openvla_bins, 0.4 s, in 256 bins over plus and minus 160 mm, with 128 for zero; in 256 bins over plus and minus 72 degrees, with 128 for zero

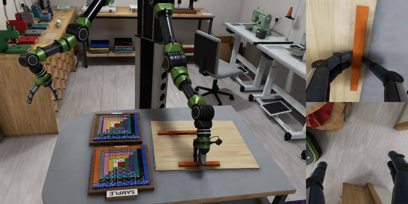R -616 -16 1377, -16 92 36, -79 10 -60, 126, tips 0 -75 146, 12 74 147, -12 74 147. L 209 273 1107, -5 85 52, 8 52 -85, 25, tips 0 22 146, 12 -20 147, -12 -20 147. Base. Camera 828, 4 -85 -52

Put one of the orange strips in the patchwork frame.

128 128 128 128 128 128 255 128 128 128 128 128 128 128 128 128 128 128 128 128 128 128 3 128 122 128 128 133 128 128 133 128 128 128 128
